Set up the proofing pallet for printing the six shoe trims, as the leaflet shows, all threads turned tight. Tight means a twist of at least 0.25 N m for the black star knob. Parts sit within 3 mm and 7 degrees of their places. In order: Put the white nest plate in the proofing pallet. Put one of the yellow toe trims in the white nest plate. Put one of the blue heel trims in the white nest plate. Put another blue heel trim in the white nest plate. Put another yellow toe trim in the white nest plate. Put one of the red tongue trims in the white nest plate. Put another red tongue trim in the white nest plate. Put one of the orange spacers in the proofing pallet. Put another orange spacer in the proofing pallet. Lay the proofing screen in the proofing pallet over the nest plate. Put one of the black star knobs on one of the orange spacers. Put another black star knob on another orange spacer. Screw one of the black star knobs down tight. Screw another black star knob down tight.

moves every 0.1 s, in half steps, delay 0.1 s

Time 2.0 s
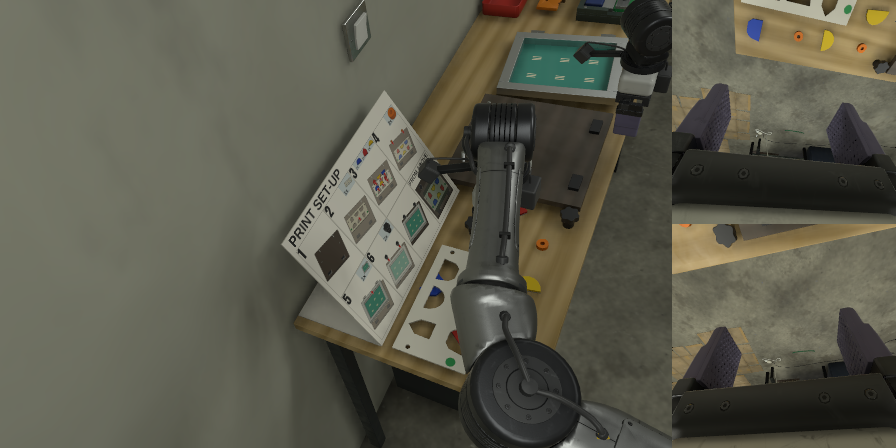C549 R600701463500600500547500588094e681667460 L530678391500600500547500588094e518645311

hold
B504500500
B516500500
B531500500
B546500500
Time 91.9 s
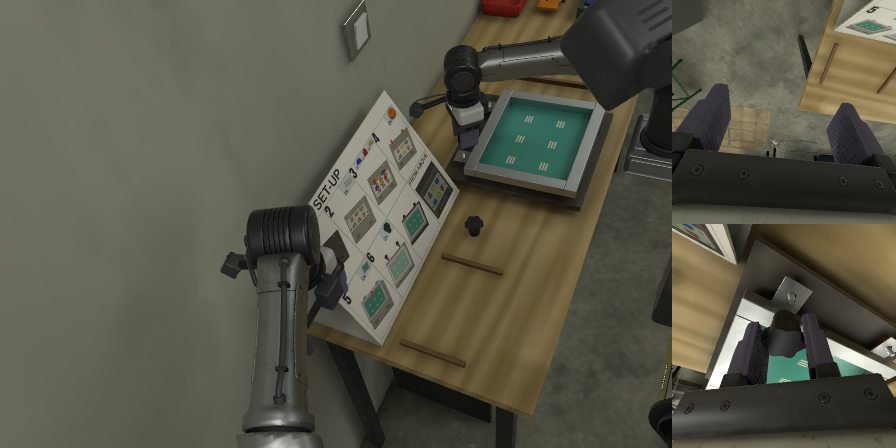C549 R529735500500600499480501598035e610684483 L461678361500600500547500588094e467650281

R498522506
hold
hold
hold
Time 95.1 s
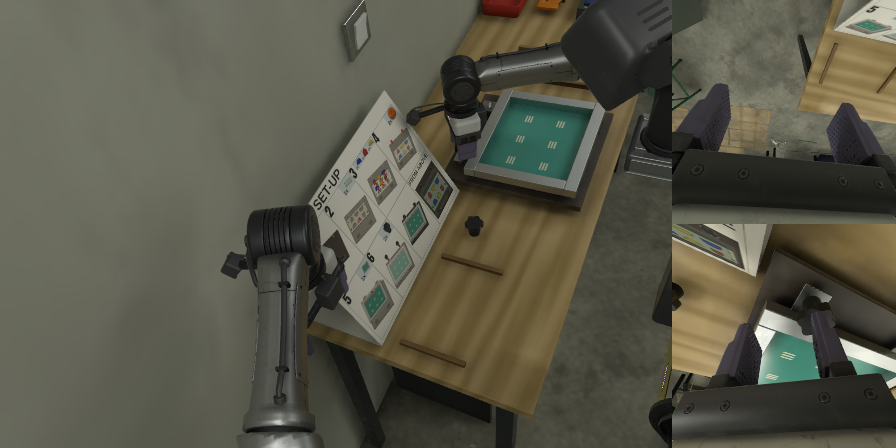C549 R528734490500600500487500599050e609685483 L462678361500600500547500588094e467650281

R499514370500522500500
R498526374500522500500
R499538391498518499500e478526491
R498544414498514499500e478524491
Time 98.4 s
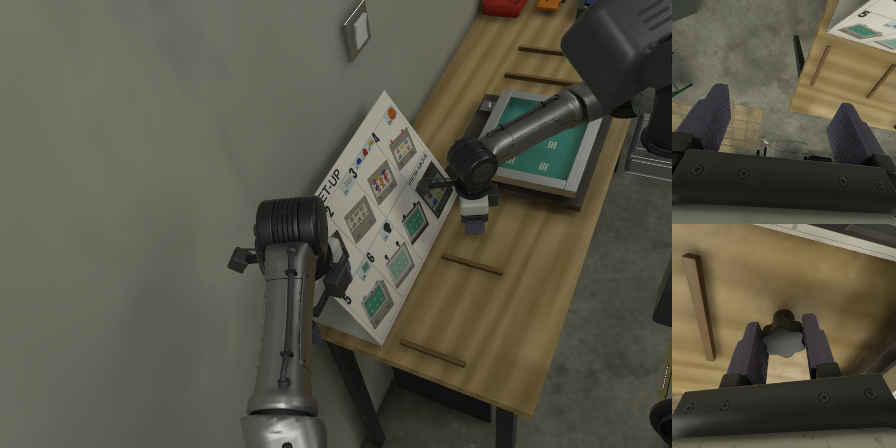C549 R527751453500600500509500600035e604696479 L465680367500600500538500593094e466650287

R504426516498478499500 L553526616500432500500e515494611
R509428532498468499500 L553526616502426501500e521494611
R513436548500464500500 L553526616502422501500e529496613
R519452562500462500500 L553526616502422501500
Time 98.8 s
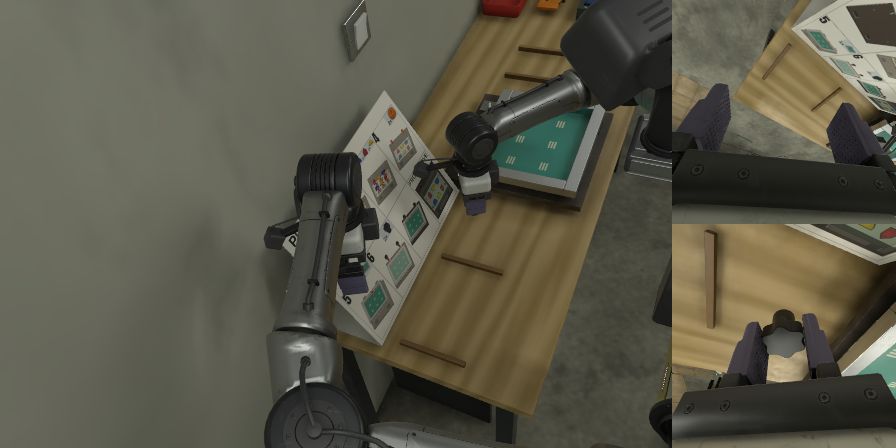C549 R528737456500600499494501600035e606690481 L475685390500600500494500600094e469649309

R521468571500464500500 L555526617500422500500
R521482571500468500500 L553526616500426500500
R519488564502474501500 L554526614502432501500
R514492552502480501500 L547524602502444501500e563506598
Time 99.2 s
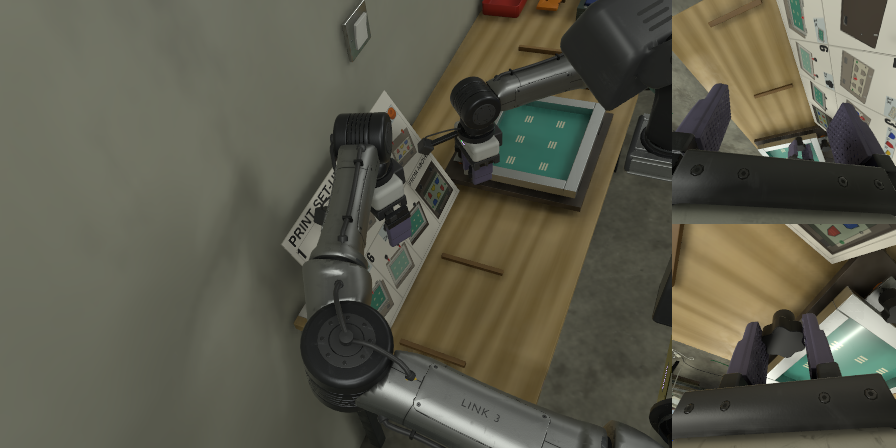C549 R532730470500600499469501595035e613684483 L486690413501600499443501582094e478650333

R512494543500486500500 L541520585502456501500
R508496529500490500500 L527512562499470502500
R505498518 L517508541500484500500
R502500507 L507504519502494501500
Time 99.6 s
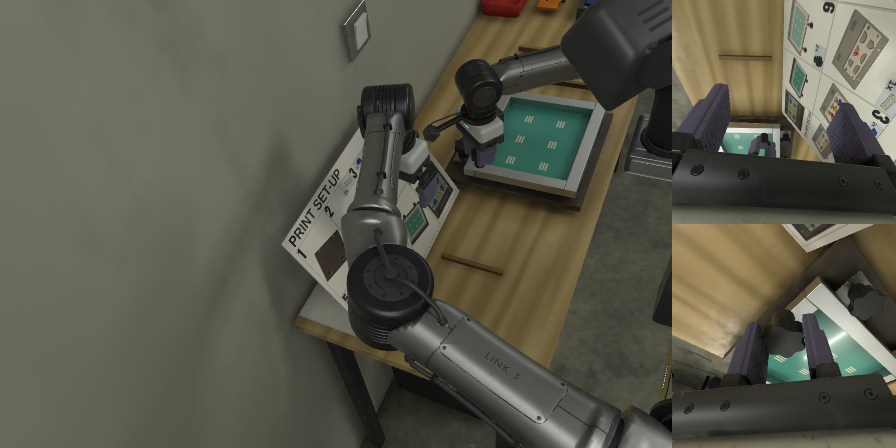C549 R535729479500600500459500591035e616683483 L495694431500600499419501559094e490652350

R499500502 L501502504502498501500
hold
hold
B500500499
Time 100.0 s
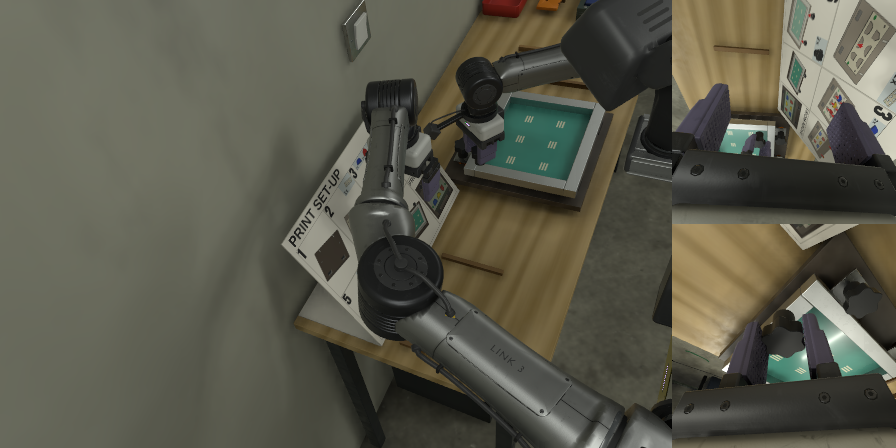C549 R535728480500600500458500591035e617682483 L496695434500600500417500556094e492652352

B503500493
B510500481
B517500467
B524501453
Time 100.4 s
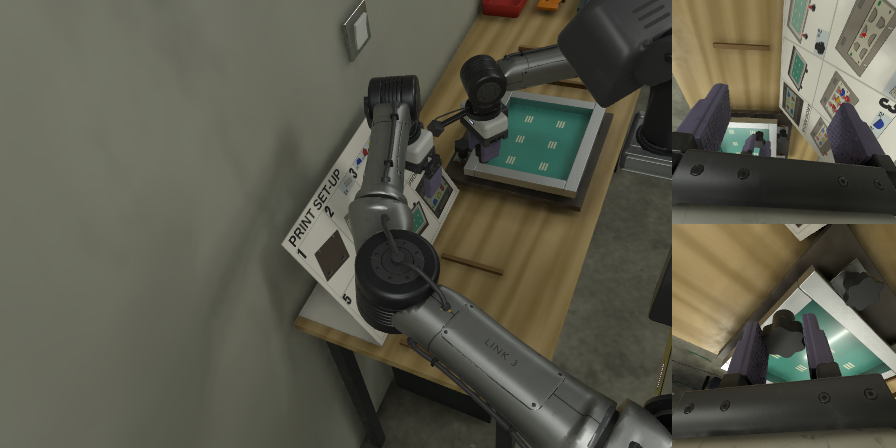C549 R538729482500600500461500592035e618682484 L497695438500600500419500559094e491652355

B530502442
B536503432
B539505426
B541507421
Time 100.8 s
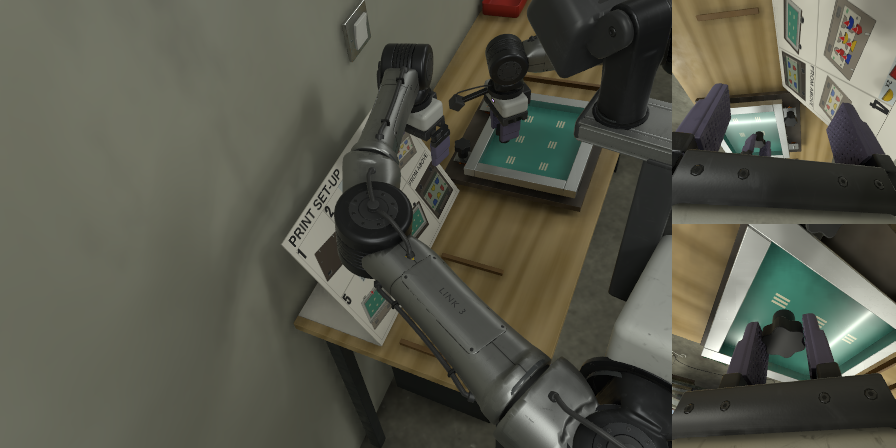C549 R552729496500600500477500597035e631682483 L505695459500600500431500572094e485652376

B541509420
B539512421
B537514424
B533514431
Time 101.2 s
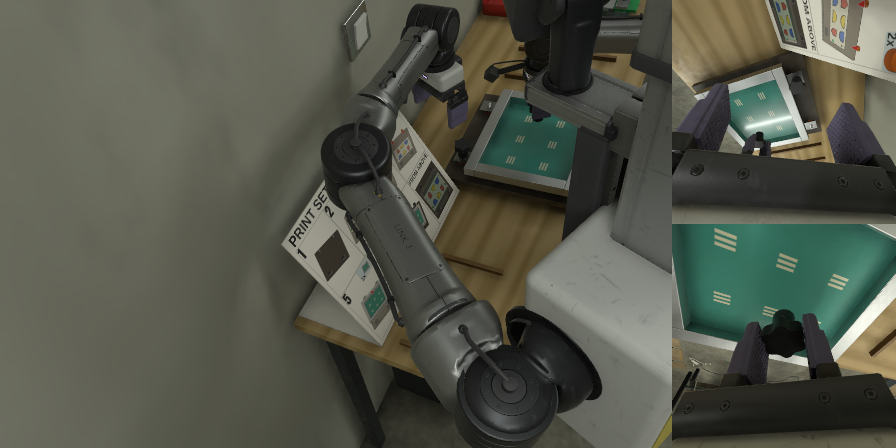C549 R573728507500600500500500600035e647682477 L518695481500600500449500586094e481652405

B528513441
B521511452
B515509464
B509506478
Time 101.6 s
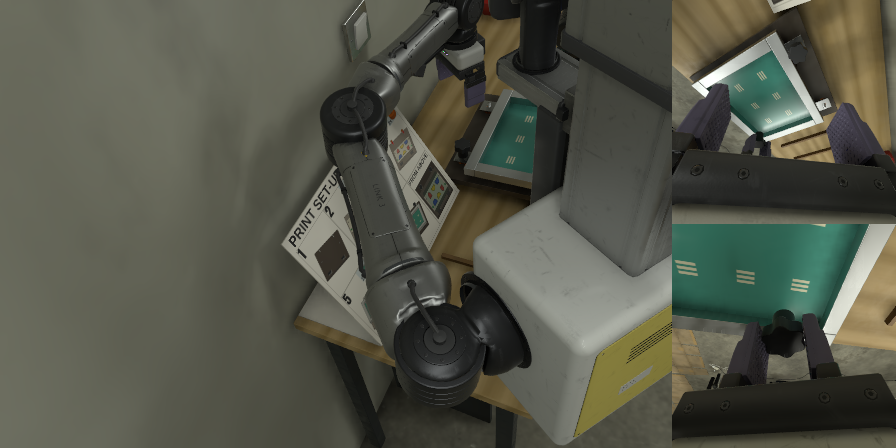C549 R587728510500600500516500599035e657682468 L529695493500600500463500593094e480652426

hold
hold
hold
hold
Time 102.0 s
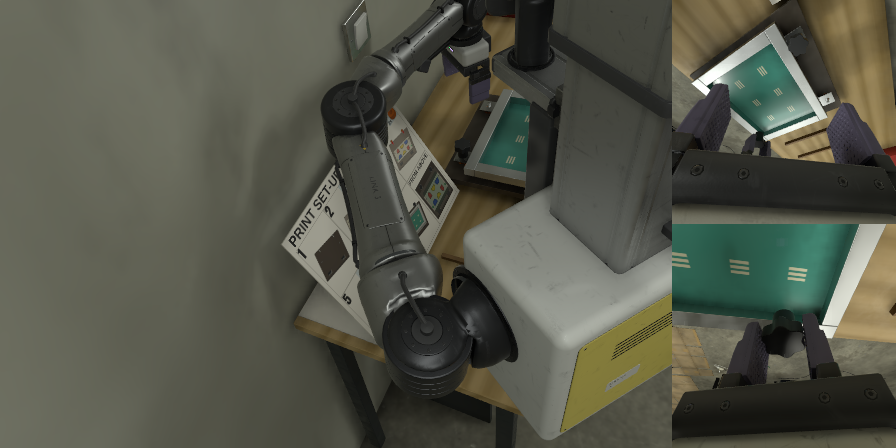C549 R590728510500600500518500598035e658682465 L531695495500600500465500594094e481652430

hold
R491500508500498500500 L499516504500500500460
R481502515500496500500 L496536507500500500460
R463504527500490500500 L494568513500500500460
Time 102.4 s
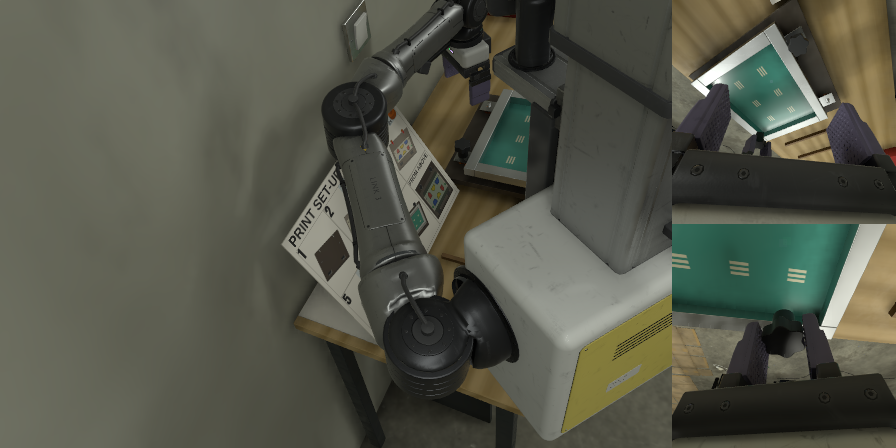C549 R589729511500600500517500598035e658683466 L531697495500600500465500594094e481653430

R449504537500484500500 L490594520
R433506549500476500500 L489616522500500500463
R425506557500470500500 L487622523e519568506
R419506561502466501500 L490620518e522562502
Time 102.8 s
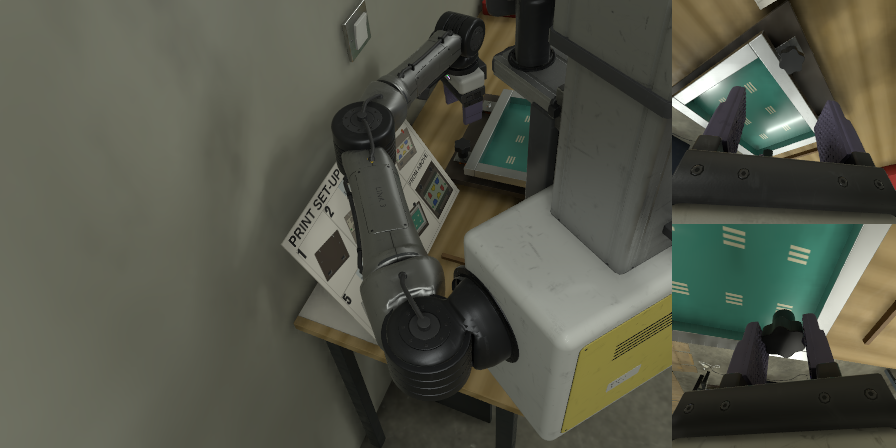C549 R578730519500600499504501600035e647685472 L529717499500600500465501594063e482664431

R419506561502466501500 L495612511
R419506561502466501500 L499590504
R419512561502468499500 L499570502
R427514556502472499500 L499542502
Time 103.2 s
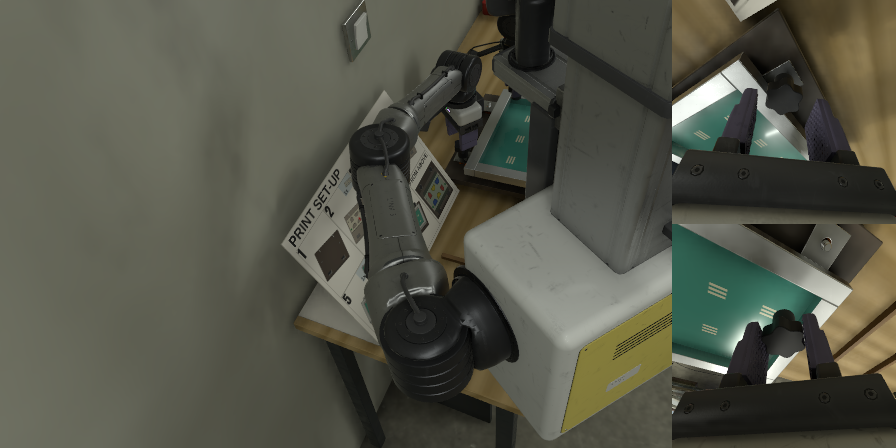C549 R561731531500600499480501598035e627687480 L528738501500600500465501594048e487676432

R436518548502476501500 L498526501
R457526533502484501500 L500510500
R475532520502492501500
R491528508
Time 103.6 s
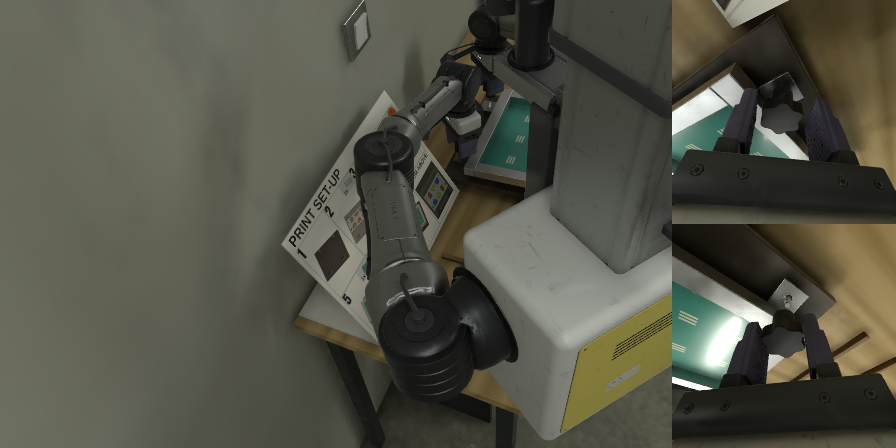C549 R550735540500600500466500594035e609688483 L528742501500600500465500594048e488680431

R499520504500498500500
hold
hold
L500500500
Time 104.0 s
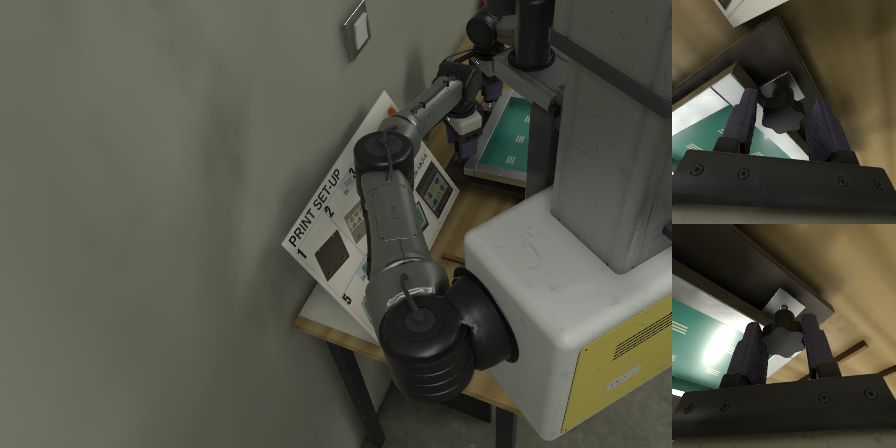C549 R549739541500600500465500594035e606689482 L528742501500600500465500594048e488680431

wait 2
R500504500
R500506500
R499510498
R500512500
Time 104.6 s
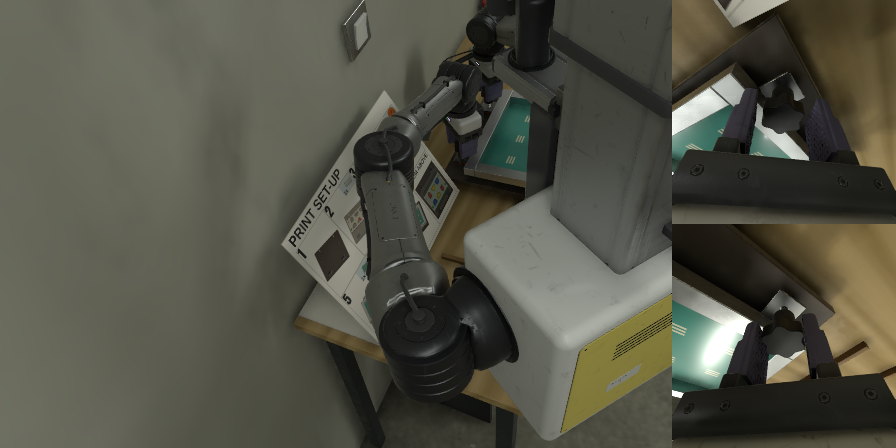C549 R549740541500600500465500594035e606689482 L528742501500600500465500594048e488680431

R500512500
R500514500
R498508499
hold
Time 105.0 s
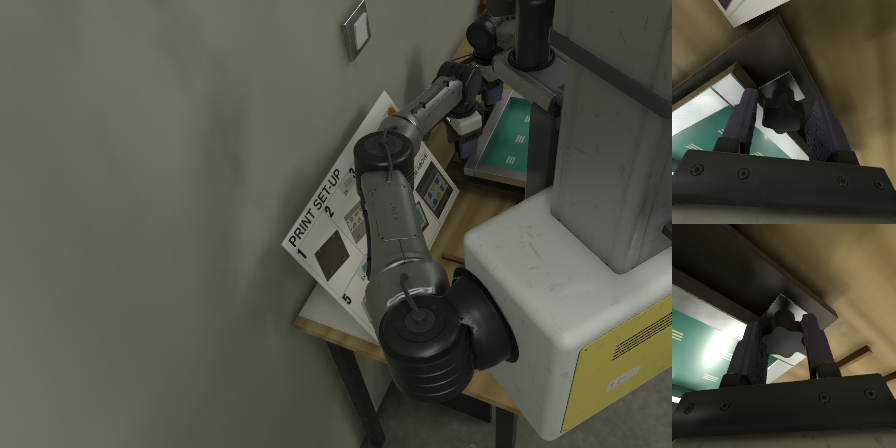C549 R549742541500600500465500594035e606691482 L528742501500600500465500594048e488680431

hold
hold
L500500500500500500476
hold
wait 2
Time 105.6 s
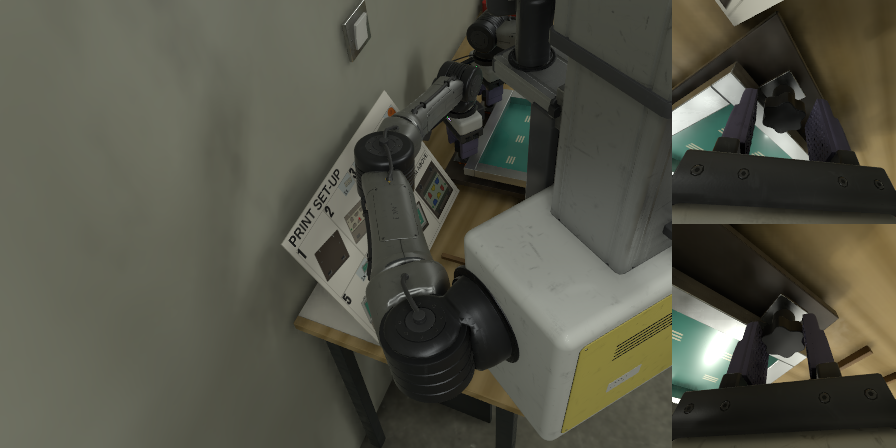C549 R549742541500600500465500594035e606691482 L528742501500600500465500594047e488680431

hold
L498500501
R498500501500514500500 L498500501500516500500
R498500501500558500500e500496500 L498500501500558500500
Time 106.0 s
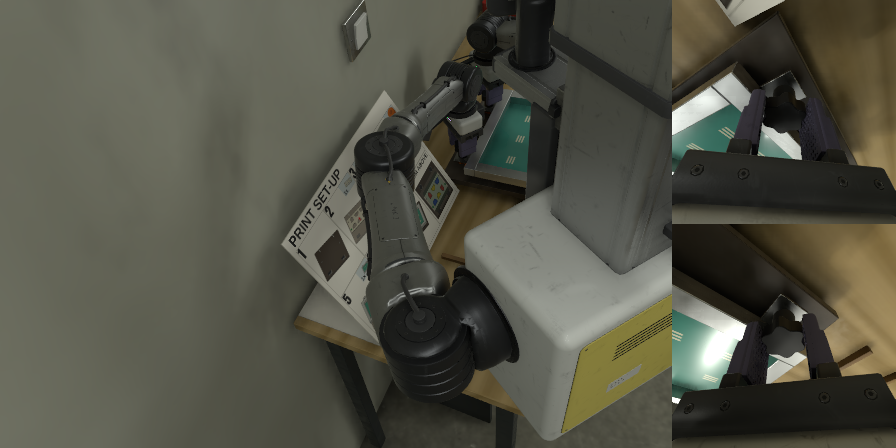C549 R549742541500600500466500594035e606691482 L528742501500600500466500594036e488680431

R498500501500600500500 L499500502500600500500
R498500501500622500500 L499500502502620501500e501496502
R498500501500626500500 L499500502502624501500
R498500501500626500500 L499500502500624500500
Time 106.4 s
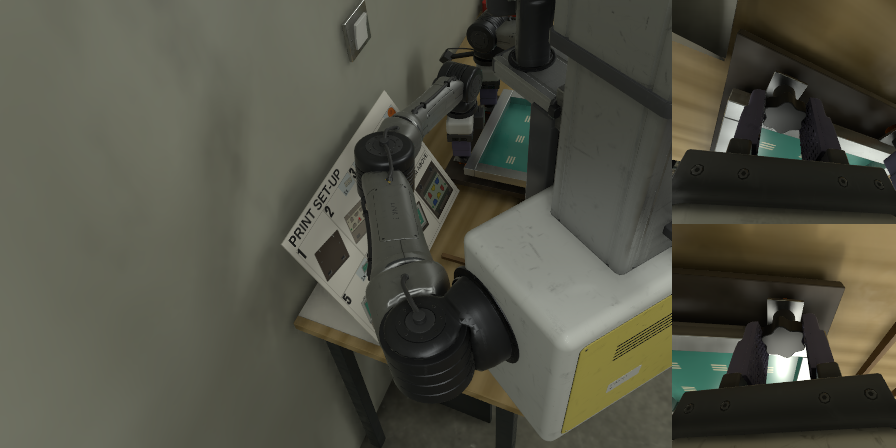C549 R549742540500600500533500594035e606691482 L528742501500600500533500594036e488680431

R498500501500624500500 L499500502500624500500
R498500501500624500500e499506498 L499500502502624501500e500498500
R498500501500624500500 L499500502500624500500
R499500502500626500500 L499500502500624500500
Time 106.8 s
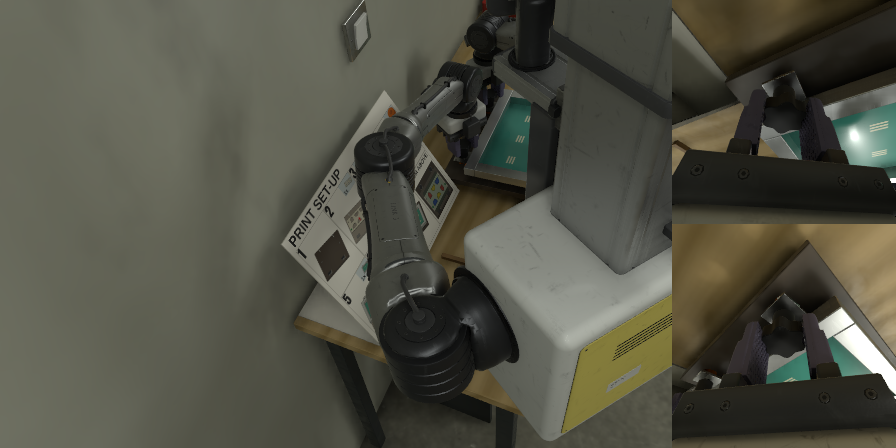C549 R549742540500600500593500536035e605693481 L528742501500600500594500535036e488680431

R499500502500626500500 L499500502501624498500e498498499
R499500502500626500500 L499500502500624500500
R499500502500610500500 L501500502500610500500
R499500502500566500500 L501500502501566498500
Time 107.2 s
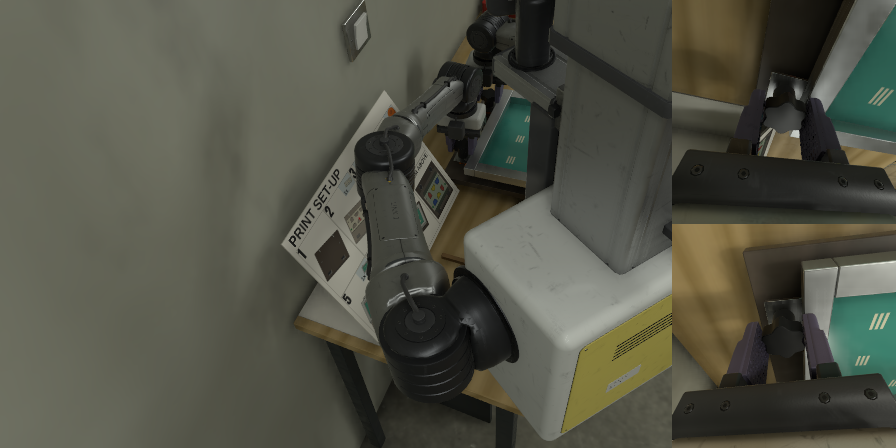C549 R549742540500600500587500451035e605695481 L528742501500600500588500452036e488680431

R499500502500524500500
L501500502500504500500
hold
hold
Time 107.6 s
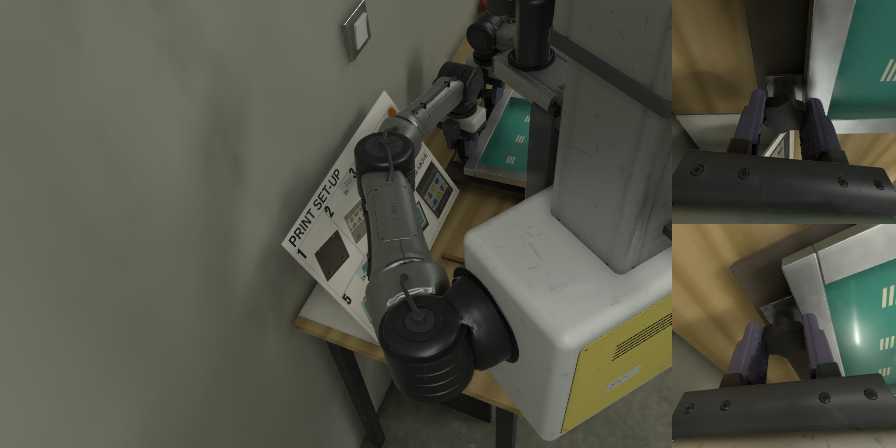C549 R549742540500600500577500436035e604697480 L528742501500600500577500436036e489680431

L499500502
hold
hold
hold
L499500502500500500500
hold
hold
hold
R499500502500500500511 L499500502500500500511
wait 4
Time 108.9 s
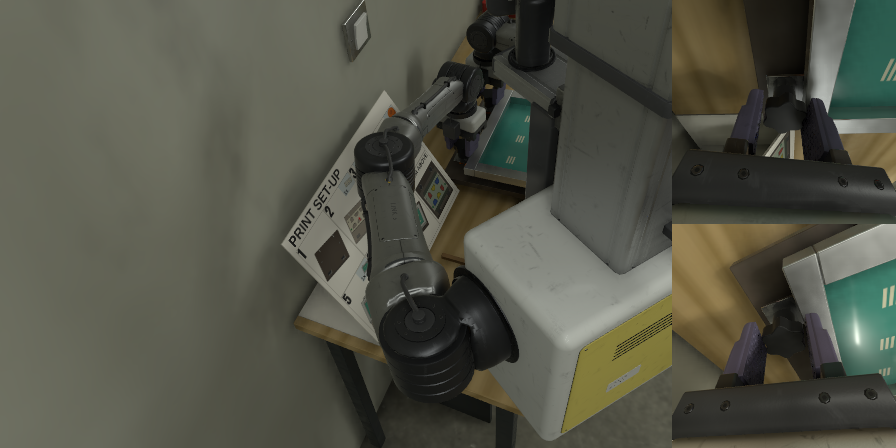C549 R549742541500600500577500436044e604697480 L528742501500600500576500435044e488680431

L501500498
R500500500500496500500 L501500498500496500500
R500500500500462500500 L500500500500462500500
R500500500500418500500 L501500502500418500500
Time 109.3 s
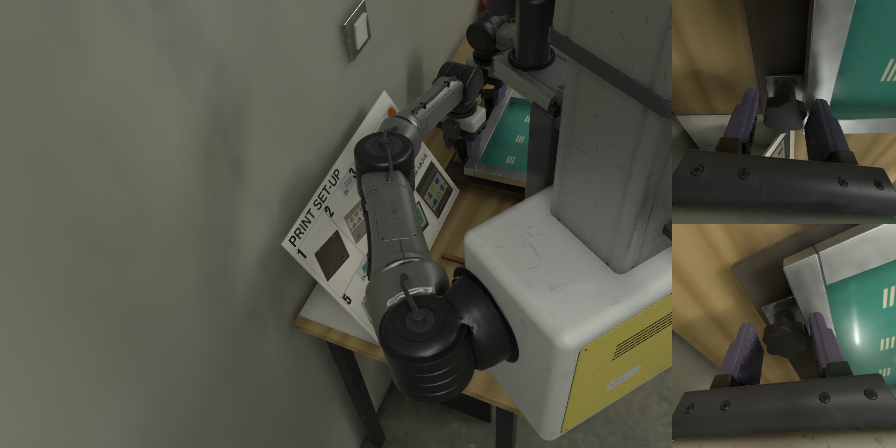C549 R549742541500600500577500436046e604696480 L528742501500600500577500436047e488681431

R500500500500390500500 L502500501500390500500
R500500500500384500500 L502500499500382500500e497498497
R500500500500382500500 L500500500500382500500
R500500500500382500500 L498500501502382501500
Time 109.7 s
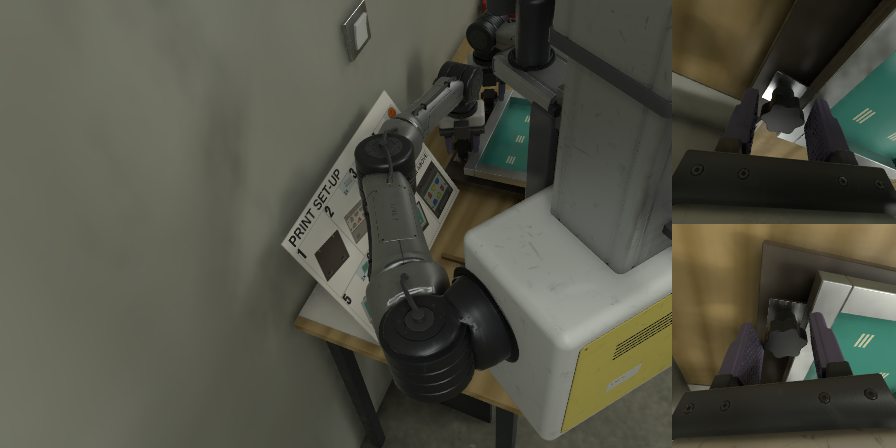C549 R549743541500600500600500498046e605695481 L528743501500600500600500498047e489681431

R500500500500382500500e505486504 L500500500500382500500e498498499
R500500500500382500500 L500500500500380500500
R500498500500382500500 L500498500500382500500
R502500501500380500500 L500500500500382500500e500500500
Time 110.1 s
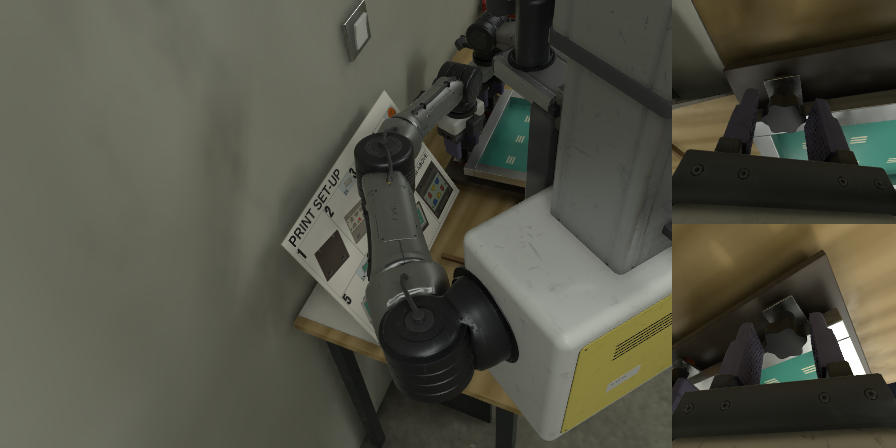C549 R549743541500600500569500573046e605693481 L528742501500600500569500573047e489681431

R500500500500380500500 L500500500500382500500
R500500500500382500500 L500500500500380500500
R500500500500382500500 L501502498500380500500e498500499
R500500500500386500500 L500500500500386500500
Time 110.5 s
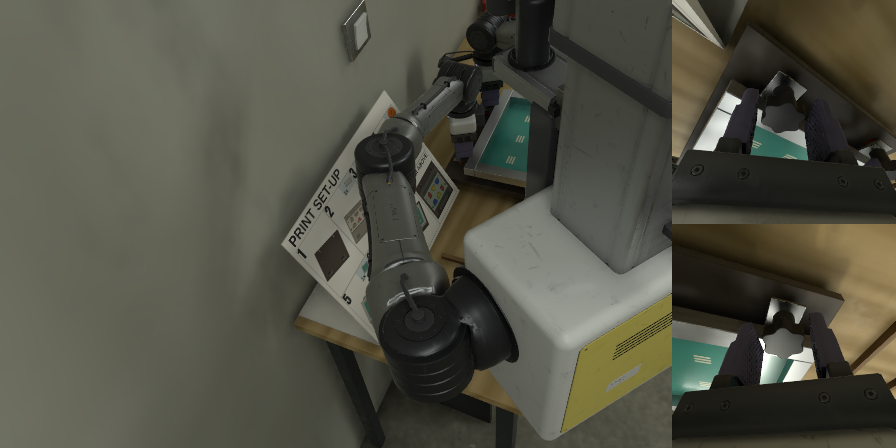C549 R549742541500600500492500600046e606691482 L528742501500600500492500600047e489681431

R500500500500420500500 L500500500502420501500
R500500500500464500500 L500500500500464500500
L500500500500492500500
hold
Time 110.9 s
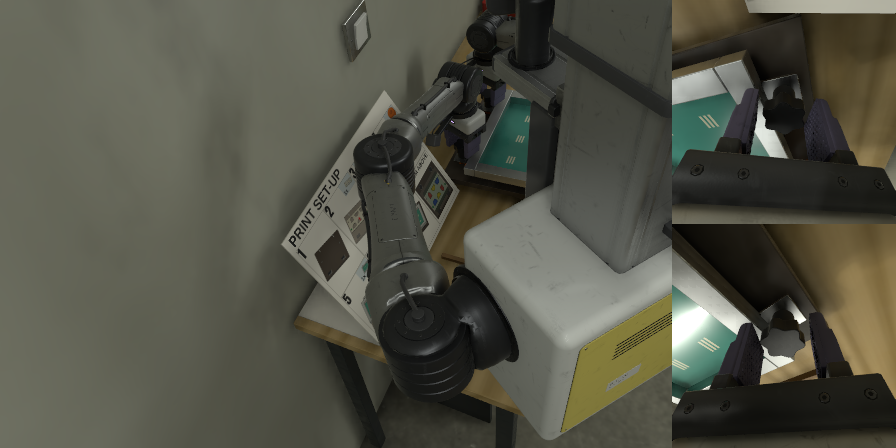C549 R549742541500600500440500580046e606691482 L528743501500600500439500580047e488681431

R500500500500500500478 L500500500500500500478
hold
hold
hold
hold
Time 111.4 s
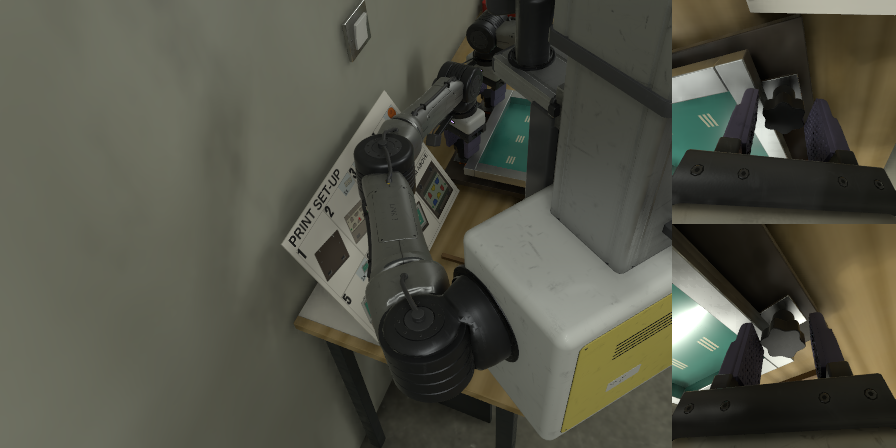C549 R549743541500600500439500579042e606691482 L528743501500600500439500579044e488681431

hold
R499500502500504500500 L500500500500504500500
R499500502500538500500 L500500500500538500500
R499500502500582500500e500500500 L500500500500582500500
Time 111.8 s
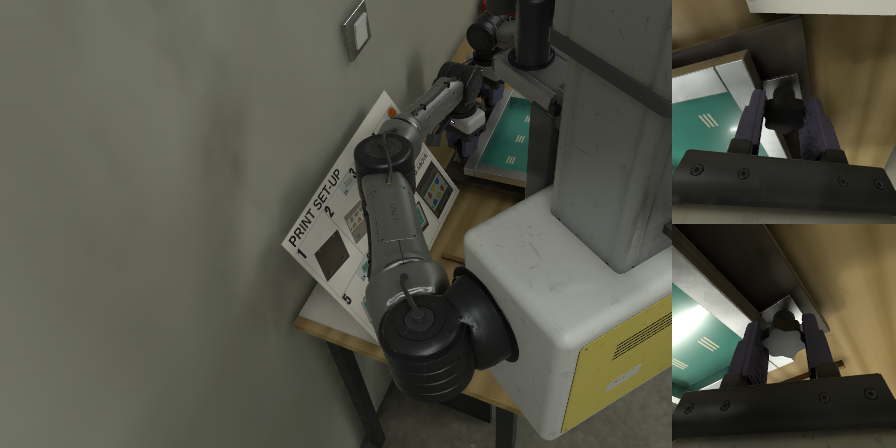C549 R549743540500600500440500580035e606691482 L528743501500600500440500580035e488681431

R499500502500610500500 L500500500500610500500e498494499
R499500502500618500500 L500500500500618500500
R499500502500620500500 L500500500500620500500
R499500502500620500500 L499500502500618500500
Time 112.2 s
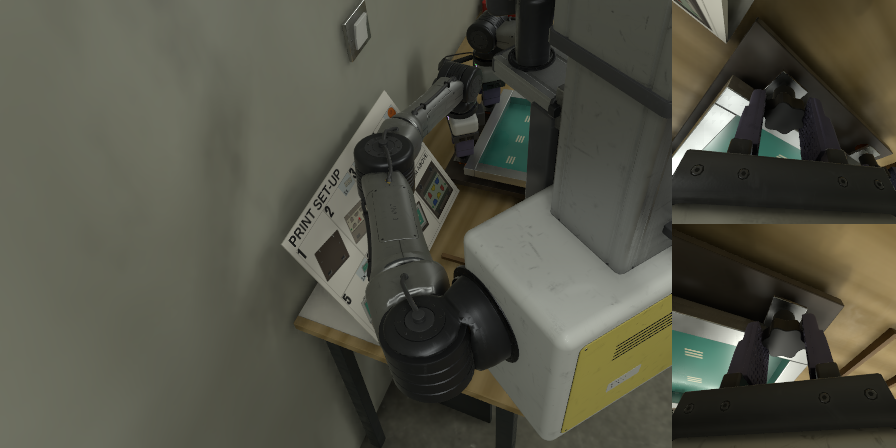C549 R549743540500600500502500600035e606691482 L528743501500600500503500600035e488681431

R499500502500620500500 L499500502500618500500e499496498
R499500502500620500500 L499500502500618500500
R499500502500618500500e501506496 L499500502500618500500
R499500502500618500500 L499500502500618500500
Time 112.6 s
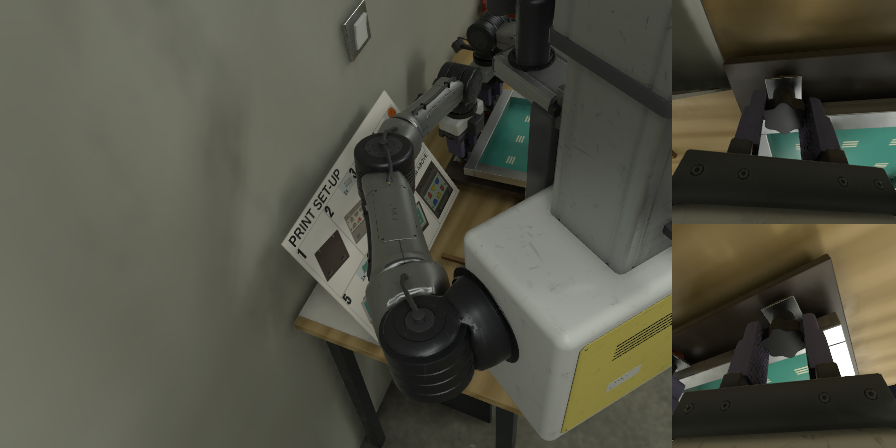C549 R549743540500600500576500565035e605694481 L528743501500600500576500565035e488681431

R499500502500618500500 L499500502500618500500
R499500502500618500500 L499500502500620500500e500496500
R499500502500618500500 L499500502500620500500
R499500502500616500500e497506497 L499500502500616500500
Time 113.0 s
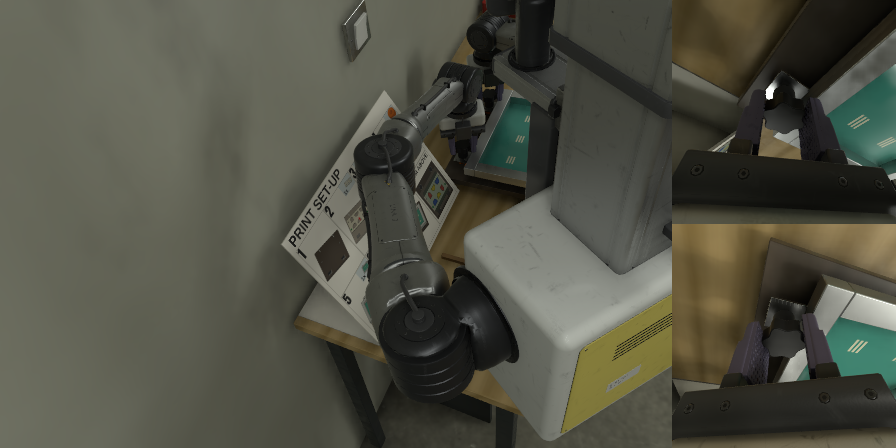C549 R549743540500600500599500488035e605695481 L528743501500600500599500488035e488681431

R499500502500582500500 L499500502500580500500
R499500502500538500500 L501500502500536500500
hold
hold
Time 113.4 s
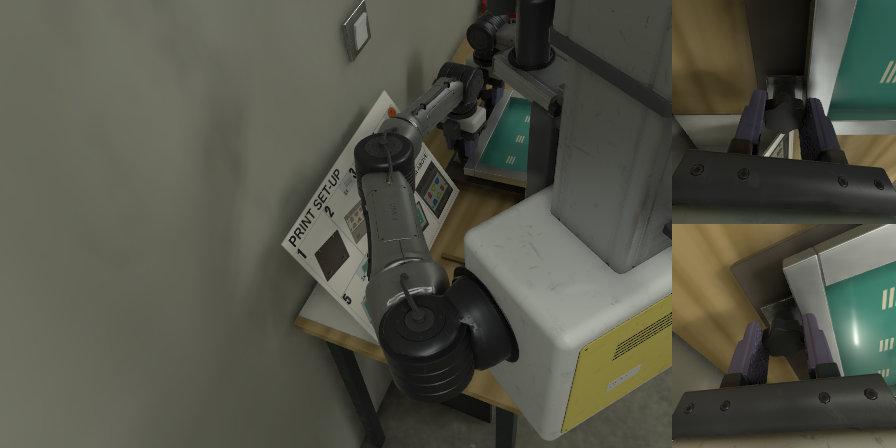C549 R549743540500600500577500436035e604696480 L528743501500600500577500436035e488681431

R499500502500498500511 L502500501500500500511
hold
hold
hold
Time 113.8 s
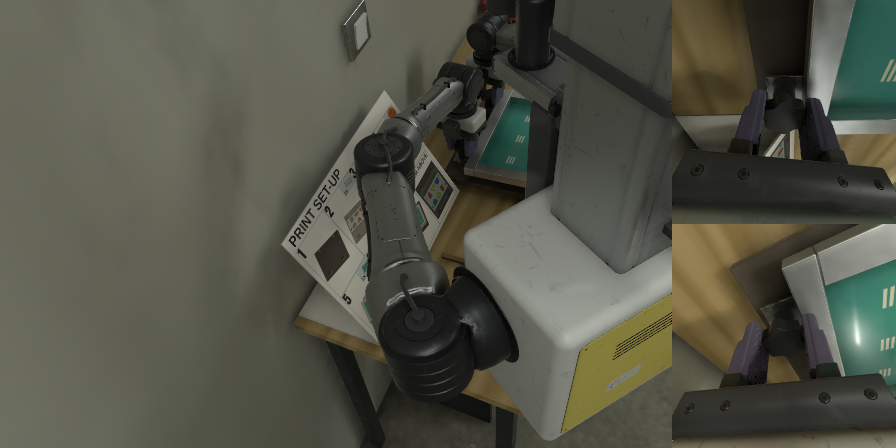C549 R549743541500600500576500436039e604697480 L528743501500600500576500436035e488681431

hold
hold
R499500498500498500500 L498500499500496500500
R500500500500462500500 L498500501500462500500
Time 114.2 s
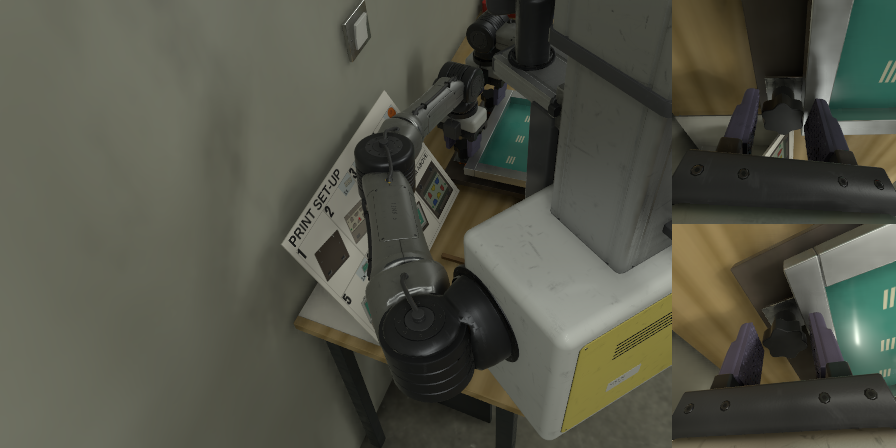C549 R549743541500600500577500436046e604696480 L528743501500600500576500436046e489681431

R500500500500418500500 L499500502500418500500
R502498501500390500500 L502500501500390500500e502498501
R500500500500382500500 L500500500500382500500
R500500500500382500500 L500498500500382500500
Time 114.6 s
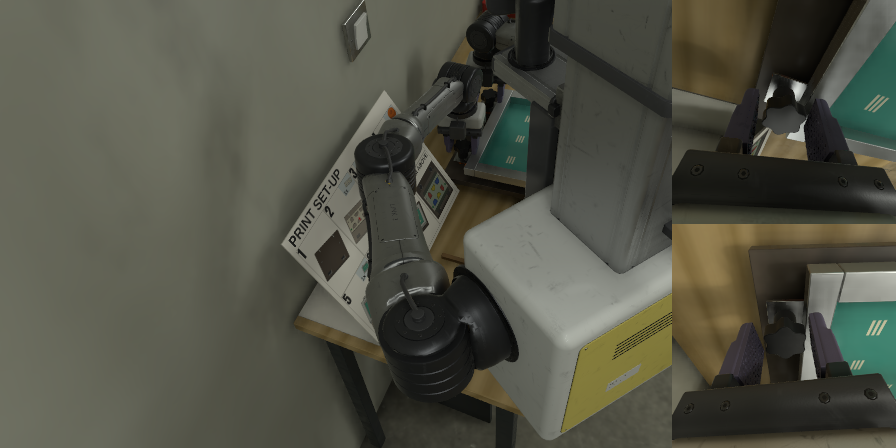C549 R549743541500600500597500478046e605696481 L528743501500600500597500478046e489681431

R498500499500382500500 L498500499500382500500e498498499
R500500500500382500500 L500500500500382500500
R500500500500382500500e503486505 L500500500500382500500
R502500501500382500500 L500500500500382500500
